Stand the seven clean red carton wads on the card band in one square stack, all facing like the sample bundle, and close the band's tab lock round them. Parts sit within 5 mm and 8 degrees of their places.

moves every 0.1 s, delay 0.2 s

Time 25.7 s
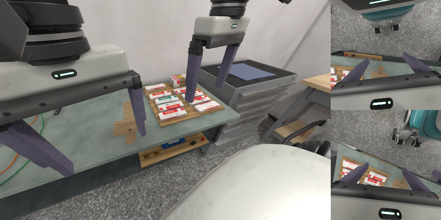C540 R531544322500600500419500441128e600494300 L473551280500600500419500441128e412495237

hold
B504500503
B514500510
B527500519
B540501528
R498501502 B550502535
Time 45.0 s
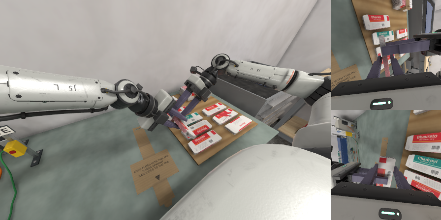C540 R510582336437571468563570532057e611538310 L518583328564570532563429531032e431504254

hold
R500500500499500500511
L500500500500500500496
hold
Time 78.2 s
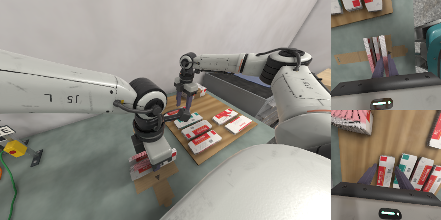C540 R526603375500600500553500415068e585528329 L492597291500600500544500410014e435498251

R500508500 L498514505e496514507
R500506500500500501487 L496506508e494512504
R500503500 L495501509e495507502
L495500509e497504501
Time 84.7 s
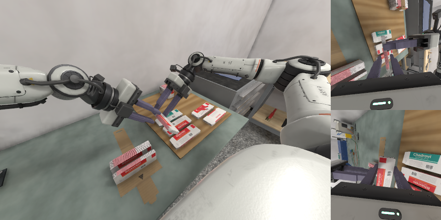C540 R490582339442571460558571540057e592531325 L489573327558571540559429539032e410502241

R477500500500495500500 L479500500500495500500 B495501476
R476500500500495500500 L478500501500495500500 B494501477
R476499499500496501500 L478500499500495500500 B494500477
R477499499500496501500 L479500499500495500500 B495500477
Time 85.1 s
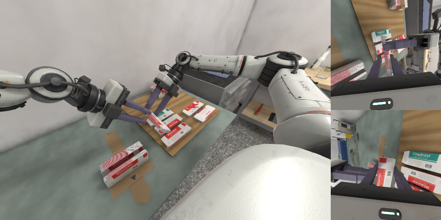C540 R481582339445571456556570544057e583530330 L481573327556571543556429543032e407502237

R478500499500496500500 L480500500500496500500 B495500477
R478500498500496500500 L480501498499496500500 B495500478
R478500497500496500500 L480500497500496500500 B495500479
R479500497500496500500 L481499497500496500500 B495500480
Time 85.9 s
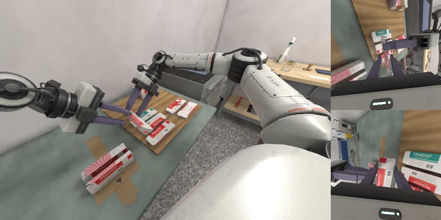C540 R462582338451571449549571551057e561529336 L463573326550570550550429550032e400500228

R485499496501497500500 L487500496500497500500 B497500488
R486500497500497500500 L488500497500497500500 B498500489
R488500497500498500500 L489500497 B498500491
R490500497500498501500 L491500497499498501500 B498500493
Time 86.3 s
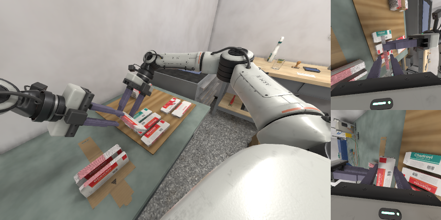C540 R455582336454571447547570554057e553528336 L457573324547570553547429552032e397499224

R492500497 L492501497499498500500 B499500495
R494500497500499500500 L495500498500498500500 B499500496
R495500499500499499500 L495500498
R496500498500499500500 L497500498
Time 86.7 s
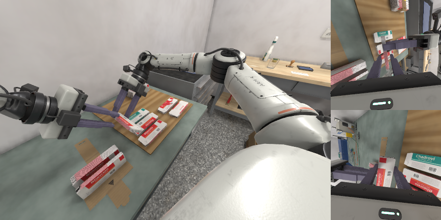C540 R451582335454571446545571555057e548529336 L453573323545571554545429554032e396499221

R496499498500499500500 L497500498500499500500
hold
L499500500
hold
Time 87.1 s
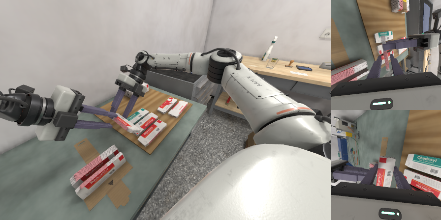C540 R449582334456571445544571555057e545529336 L452573322544571555545429555032e396498220

hold
L504506505
L508513510
L512519515500499500500
L513520517
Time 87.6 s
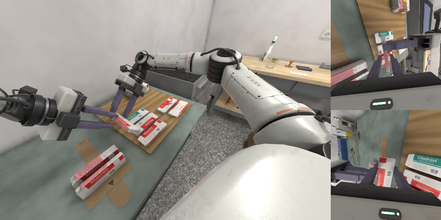C540 R449582334456571445544571555057e545529336 L453575324545571555545429555032e396498221

L511517513
L507511509
L503505504
hold
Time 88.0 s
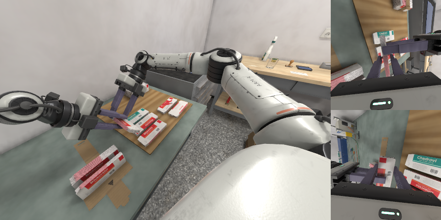C540 R449582334456571445544571555057e545529336 L458583330544571555544429555032e400502230

hold
L500500500500500500479
hold
hold
hold
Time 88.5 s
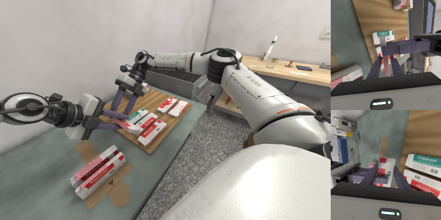C540 R449582334456571445544571555057e545529336 L458583330544571555544429555032e401502232

R500500500500500500511
hold
L500500500500500500496
hold
hold
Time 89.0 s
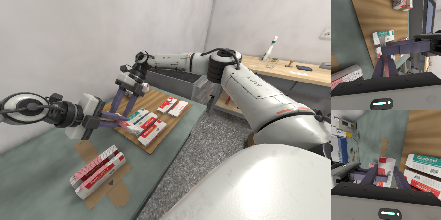C540 R449582334456571445544571555058e545529336 L458583330544571555544429555014e401502232

hold
R501499501
R504493505
R508487511500501500500 L501499499500501500500
R510485521502504499500 L504500493499504501500
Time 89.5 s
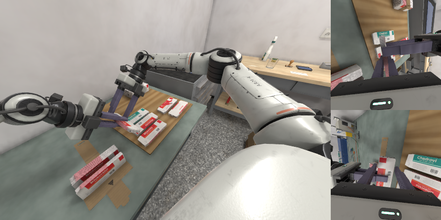C540 R449582334456571445544571555068e545529336 L458583330544571555544429555014e401502232

R512486529504509497500 L509501485497507502500
R513495534505513495500 L514501475496512504500
R514503536505516494500 L516500468495516506500
R517507537505517493500 L514501465494517507500
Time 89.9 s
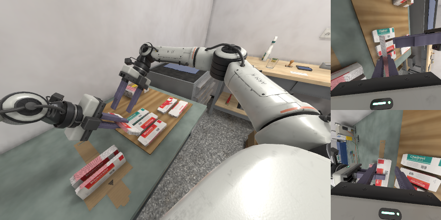C540 R453576343454573450549568554068e548526336 L460584327546572551548431554014e400502231

R520507537506517493500 L512501465494517507500
R523508536505517492500 L509500466495517507500
R525507534505517492500 L506501467495517507500
R527507533504517492500e513491497 L504501468496517507500
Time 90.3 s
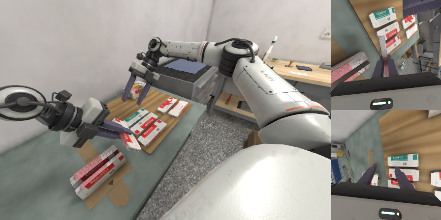C540 R462578361451582471570557543068e555522335 L467584311549582531569442543014e400500228

R530506531503517492500e511490497 L502501469496518507500
R533506530503517491500 L499501471497518508500
R535507529503516491500 L496501474498517508500
R537507526502516491500 L495502476498517509500
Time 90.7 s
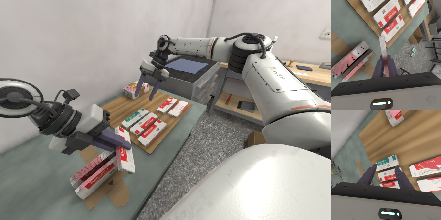C540 R473581373456588485584547527068e559519334 L468584298546588516583452528014e400499228

R538506524501517491500 L494503479498517509500
R539506521501517491500 L492504483499517508500
R540506519500517490500 L490504485500517508500
R541506516499517490500 L489504487500517509500
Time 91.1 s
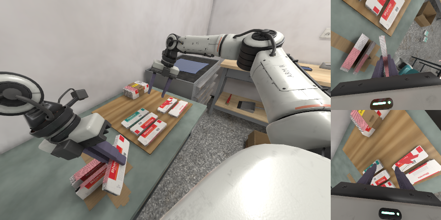C540 R489584385466594498594534505068e565517333 L466585288536593503593464506014e401497227

R542506514499517491500e511503499 L489503490501517509500
R543507511499517491500e513507499 L489503493502517508500
R542507507498517491500e511506499 L489504495502517508500e507494503
R537508503497516491500 L489504497502517508500
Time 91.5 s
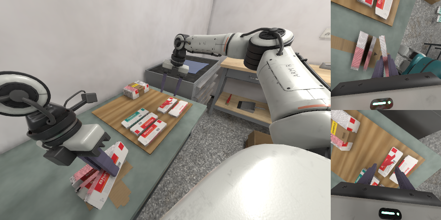C540 R510587393481598504595519477068e571518332 L461587282522598495595478477014e403496228

R532512498496516492500 L489503501503517508500
R523520491496516492500e507510500 L490503503504517508500
R512524486497514493500 L491503505504516507500
R505522489498508496500 L494502505504513506500
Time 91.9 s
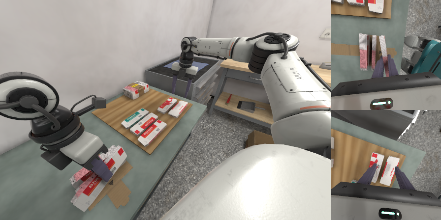C540 R524591394493600503589507456068e573519331 L456589281510599495589489455014e406494230

R501516495499503498500 L496501504503509504500
R500509498 L498501503502505502500
R500503499500500500500
R500500500 L500500500
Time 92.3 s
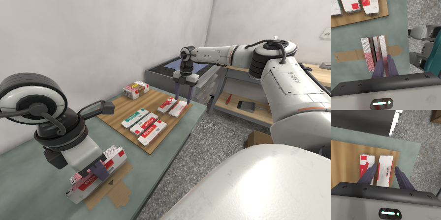C540 R527600389500600500582500443068e575523332 L453590283500600500579500438014e408493231

hold
L500500500
R499503501 L500506500
R499507502 L500513500
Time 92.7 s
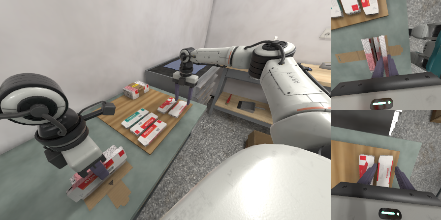C540 R527600389500600500582500443068e575523332 L453590283500600500578500437014e408493231

R500510502500499500500 L500521500
R500511501 L500526500
R500511501 L499527500
R500511501500500501500 L498523501
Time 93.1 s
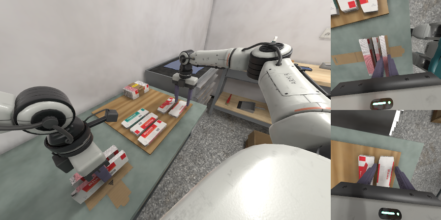C540 R527604390500600500583500444068e574524332 L453597283500600500578500437014e408496233

R500509500 L496514503
R500506500500500500486 L494505505
R500503500 L492500507
L492500507e499501499
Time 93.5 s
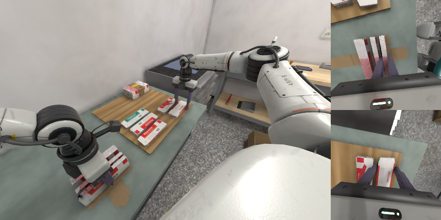C540 R527608390499600500583500444068e574526333 L452605284500600500578500437014e407500237

L494500505
L496500503
L501501499
R500500500500500500497 L505503496500500500510
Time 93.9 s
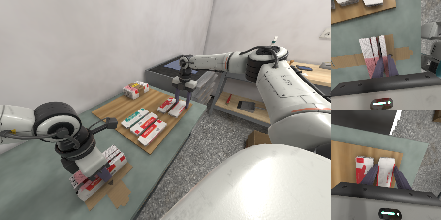C540 R527608390500600500583500444057e574526333 L449605287500600500578500437014e407501236

L504502496500500500505
hold
hold
hold
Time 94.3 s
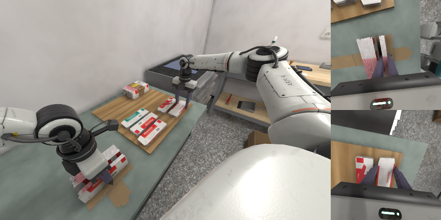C540 R527608390500600500583500444057e574526333 L450606285500600500578500437014e407501237

L501500500
R500499500 L501498500
R500491500 L500491500
R500481501500499500500 L500482500
R498469505501496502500 L499472500500501500500
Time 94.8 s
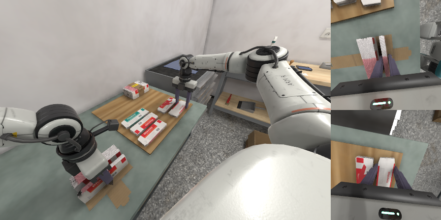C540 R527608390500600500583500444057e574526332 L450605285500600500578500437019e407500236

R493463509502492504500 L498466501500502500500
R484470508503488506500 L491471505501506502500
R474482505503486507500 L485480508503510504513e500491491
R466491501503485507500 L481487512505514505500
